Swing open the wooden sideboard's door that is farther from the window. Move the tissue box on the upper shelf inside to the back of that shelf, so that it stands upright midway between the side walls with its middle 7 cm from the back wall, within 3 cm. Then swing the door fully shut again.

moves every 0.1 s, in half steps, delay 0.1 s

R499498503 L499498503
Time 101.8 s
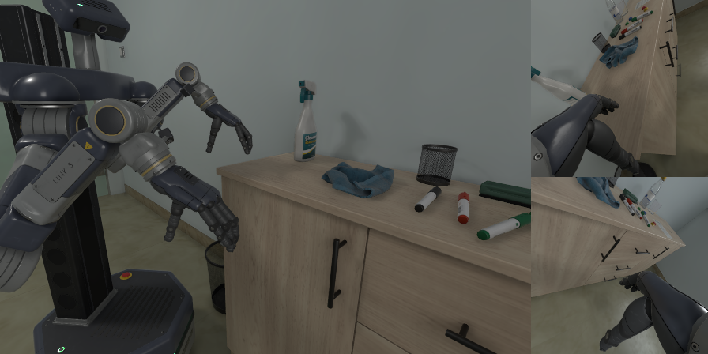C517 R471565363500600500600500494096t515488623i521606624m504606625r487607622l472604602e392568348 L472543456500600500400500506096t515512623i521394624m504394625r487393622l472396602e393543440

R501498502
R510496504503504497500e497492493
R525494507506510493500e491480482 L498500501
R538494513511514489500e488466475
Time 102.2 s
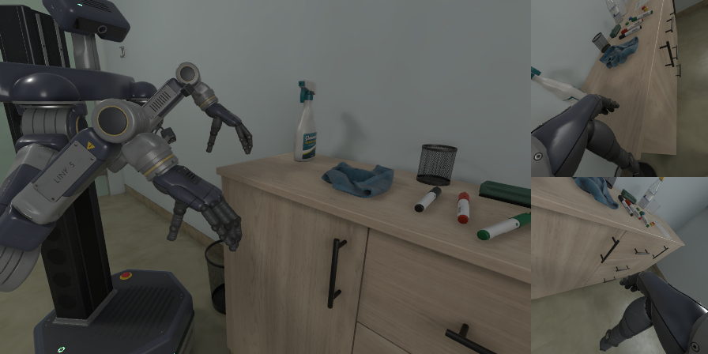C517 R474565364502600502600498490096t515488623i521606624m504606625r487607622l472604602e392565346 L472543456500600500400500506096t515512623i521394624m504394625r487393622l472396602e393543440

R547498515516518487500e484454470
R551504514522524485500e478444466
R551508509528528484500e473436466
R545514504531528485500e472432468
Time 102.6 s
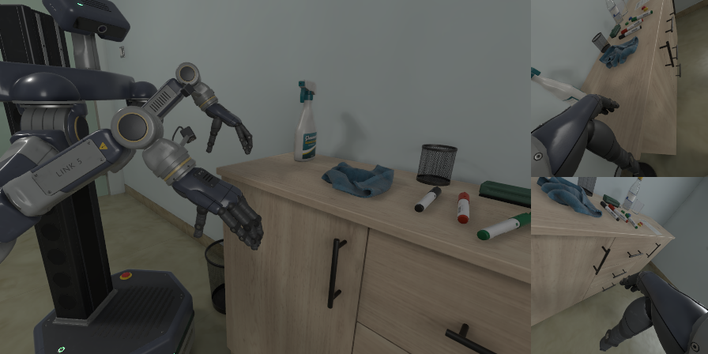C517 R486566367514598517596491473096t515488623i521606624m504606625r487607622l472604602e388553339 L472543456500600500400500506096t515512623i521394624m504394625r487393622l472396602e393543440

R535520495532530487500e472428473
R525522488530530490500e472436479
R517518482527526493500e477448486
R508514484521520494500e484460492
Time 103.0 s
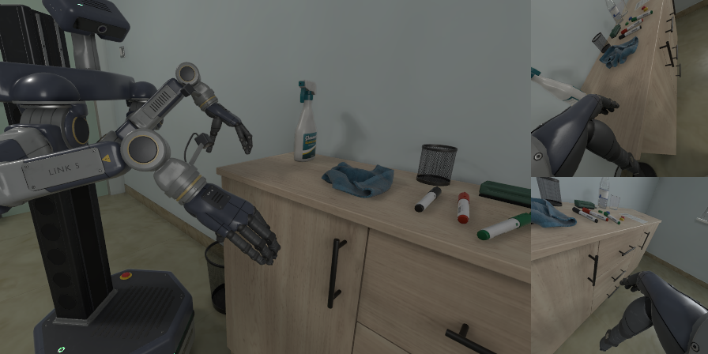C517 R493570365526591534587493452096t515488623i521606624m504606625r487607622l472604602e383539334 L472543456500600500400500506096t515512623i521394624m504394625r487393622l472396602e393543440

R502508488513512495500e485476495
Re493490499
hold
hold
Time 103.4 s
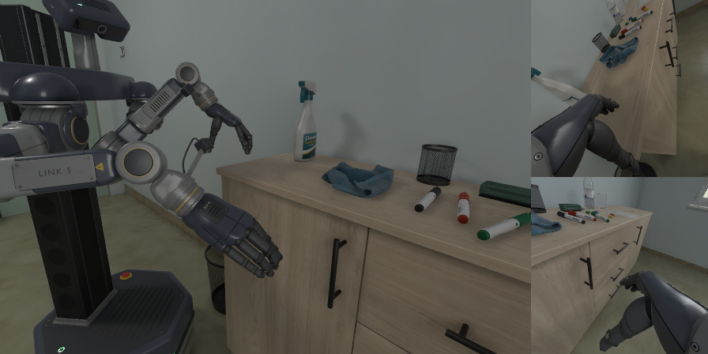C517 R493572364529588538584495447096t515488623i521606624m504606625r487607622l472604602e381536333 L472543456500600500400500506096t515512623i521394624m504394625r487393622l472396602e393543440

hold
R499498503500500500500
hold
R497496503
hold
R499498503
hold
Rt500502501i500498501m500498500r500498500l500498501
R508500503502502499500t500510501i500490501m500489500r500489500l500492504 L496498512500498500500
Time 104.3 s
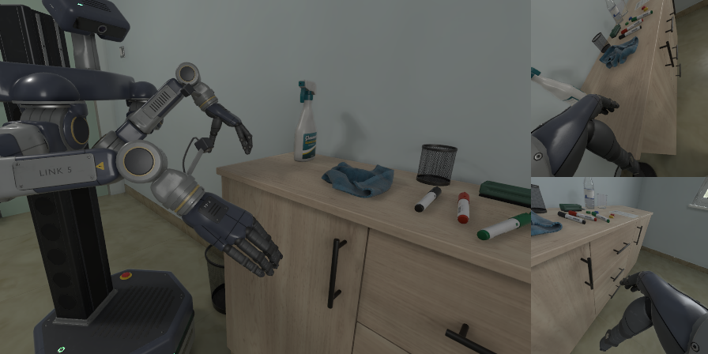C517 R493571364529588538584495447096t515488623i521606624m504606625r487607622l472604602e381536333 L472543456500600500400500506096t515512623i521394624m504394625r487393622l472396602e393543440

R519504505504504499500t500511501i500489501m500488500r500488500l500492504 L495498524500496500500
R537508507506506498500t500513500i500488500m500488500r500489500 L494500539500492500500
R553512509507508497500t500512500i500489500m500488500r500488500l501494503 L493500552500490500500
R567516510510512494500t500513500i500489500m500488500r500488500l501487503e560518510 L491500564500488500500
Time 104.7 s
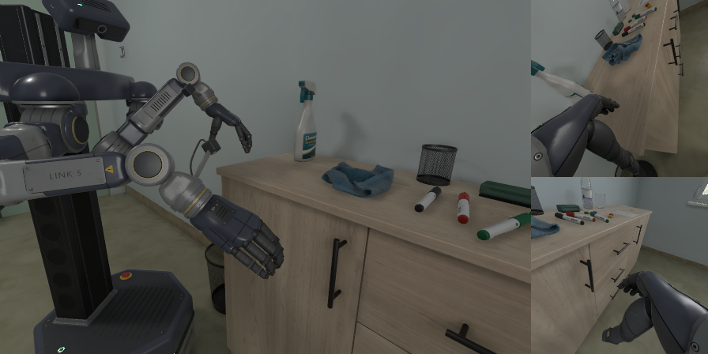C517 R499573365532586540582496444074t515502624i521591625m504592625r488593622l472596607e388539334 L471543462500600500400500502096t515512623i521394624m504394625r487393622l472396602e395543440

R575518511512514493500t500514500i500489500m500488500r500488500l500482502 L489500569500486500500e517492500
R576518512510514494500t500512500i500489500m500488500r500488500l500486501 L487498570500486500500e507474495
R574518513510512494500t500510500i500489500m500489500r500489500l500491500 L488498572500486500500e506468493
R568518514510512494500t500505500i500497500m500498500r500495500l500497500 L490498571500486500500e521476498
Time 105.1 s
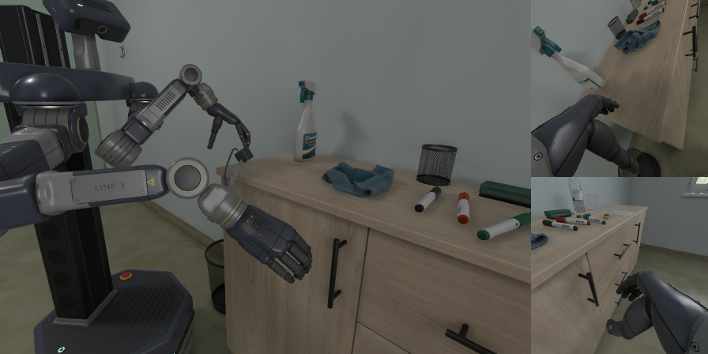C517 R516577367539581544577498436044t515518624i521577626m504576625r488577622l472577609e402543338 L469543476500600500400500492096t515512623i521394624m504394625r487393622l472396602e398539439

R562518516509510496500t500498500i500498500m500498500r500498500 L490500571500484500500e531484502
R555516519507508497500t500501500i500497500m500498500r500499500l500499500 L490500571500486500500e533484502
R545516521503506497500t501513498i500491499m500494499 L488500572502486499500
R535514523501504497500t500502500i500498500m500499500 L488498567502486499500
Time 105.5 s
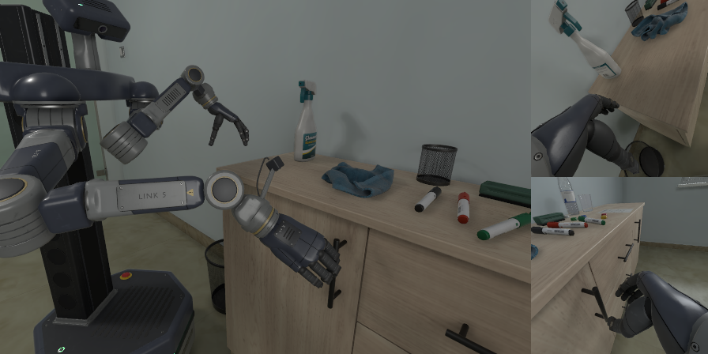C517 R530581371544577546572500431036t515521624i521572626m504572625r488573622l472575609e413546343 L467543492500600500402500481096t515512623i521394624m504394625r487393622l472396602e405535440

R528512526t500499500 L491498562500488500500
R524512527m500501500 L492500551500490500500
R524512527 L495500535500492500500
R521510524 L497498519
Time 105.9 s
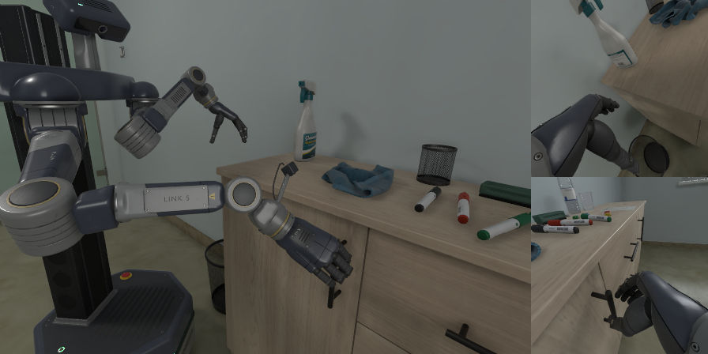C517 R536585376545577546572500430033t515523624i521571626m504571625r488572622l472574609e420548347 L465543504500600500404500472096t515512623i521394624m504394625r487393622l472396602e413532442

R516508519
R510504513
hold
hold
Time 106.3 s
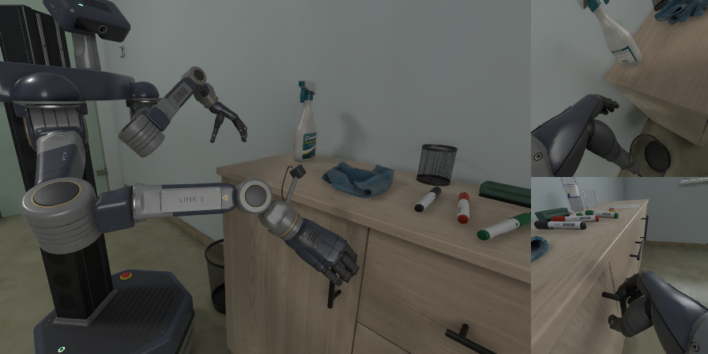C517 R540587379545577546572500430033t515522624i521571626m504571625r488572622l472574609e422549350 L465543505500600500404500472096t515512623i521394624m504394625r487393622l472396602e413532442

Rt500502500i500497500m500498500r500497500l500498500
Rt500505500i500494500m500496500r500495500l500495500
Ri500494500m500496500r500495500
Rt500504500i500494500m500496500r500495500l500495500 L497500503
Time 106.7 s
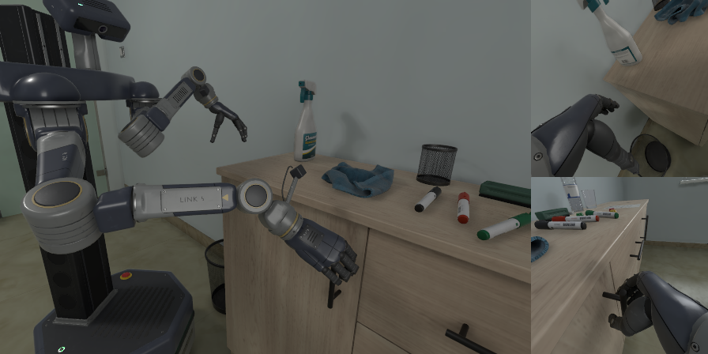C517 R540587379545577546572500430025t515526624i521566626m504568625r488568622l472570609e422549350 L465543505500600500404500472096t515512623i521394624m504394625r487393622l472396602e413532442

Rt500503500i500494500m500496500r500495500l500495500
Rt500503500i500494500m500496500r500495500l500495500
Rt500504500i500494499m500496500r500495500l500494500
Ri500494499m500496500r500495500l500494500
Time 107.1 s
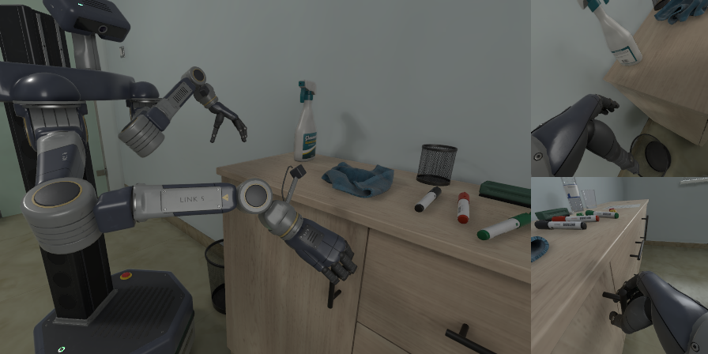C517 R540586379545577546572500430015t515530624i521558625m504563625r488562622l472564609e422549350 L465543505500600500404500472096t515512623i521394624m504394625r487393622l472396602e413532442

Rt500504500i500495500m500496500r500495500l500494500
Rt500504500i500496500m500495500r500494500l500494500
Rt499504500i500496500m500495500r500494500l500494500
Rt499504500i500496500m500495500r500494500l501495500
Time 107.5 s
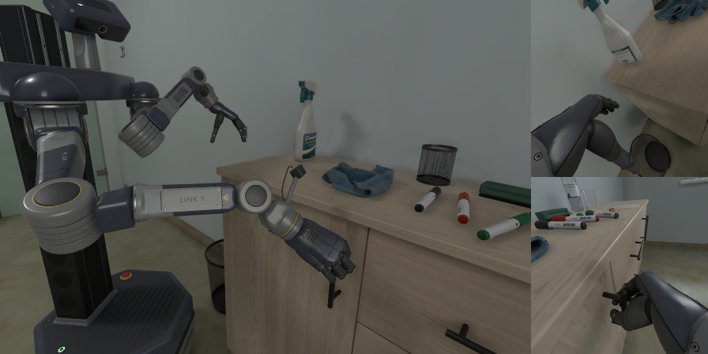C517 R540586379545577546572500430005t515535624i521553625m504557625r487556622l472556610e422549350 L465543505500600500404500472096t515512623i521394624m504394625r487393622l472396602e413532442

Rt500504500m500495500r500500499
Rt500505500m500495500
R497500503t500505500m500499500
R490498497500502500500t500505500
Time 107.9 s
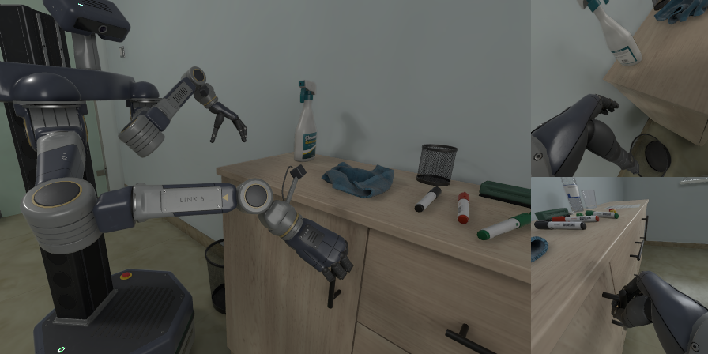C517 R540587379545577546572500430000t515539625i521551626m504553626r487556622l473553610e422549350 L465543505500600500404500472096t515512623i521394624m504394625r487393622l472396602e413532442

R483498490500504500500t501506498i500495499m500497499r500499500l500496500 L498500501
R478498483500504500500t502515494i499490496m500493497r500498499e482500488
R474498478500506500500t503524488i498484493m501490495r501496499e477500486
R464498474500506500500t504529484i498482491m501489494r501496498e467506483
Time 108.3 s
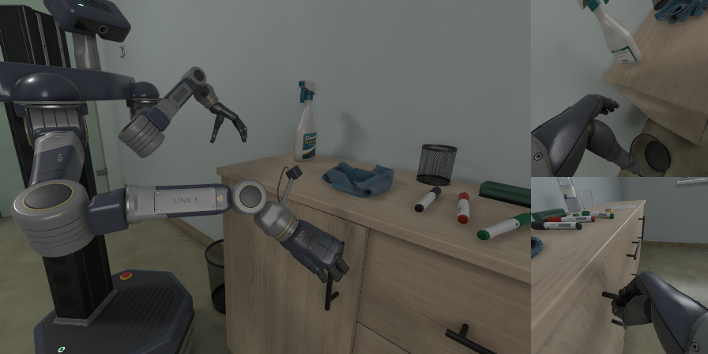C517 R536587376546576545570500428000t515542624i522550625m504553626r487555621l473549610e419549347 L465543505500600500404500472096t515512623i521394624m504394625r487393622l472396602e413532442

R452498467500508500500e458510480
R436498459500512500500t505528486i497482491m500489495e443512476
R422498452500514500500t506526487
R413498449501514502500 L499498503
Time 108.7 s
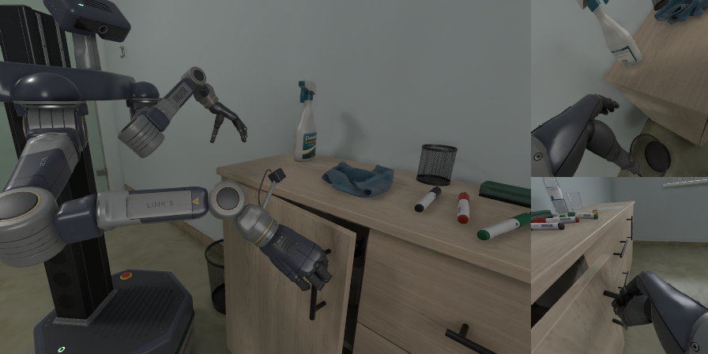C517 R524587368550576541564499423000t514544623i521549625m504552626r488555621l473549610e406552342 L465543505500600500404500472096t515512623i521394624m504394625r487393622l472396602e413532442

R410498452501514502500e413518483
R408498460502516499500t505527486r500498499e411516488 L499500503
R405498463502516499500e407516494
R410498470503514501500e416516501
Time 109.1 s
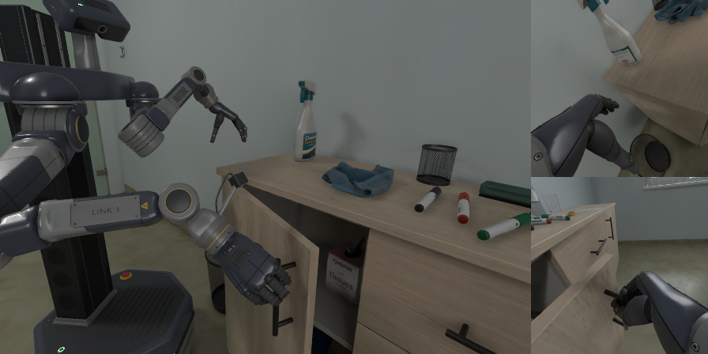C517 R504587358555576535554499416000t513544623i522549625m504551626r487555620l473549610e386557340 L465543505500600500404500472096t515512623i521394624m504394625r487393622l472396602e413532442

R421498476501512502500m501491495e427512506
R441498483501508502500r501498500e445508507
R459498490501506502500e461504505
R478498494e479500502
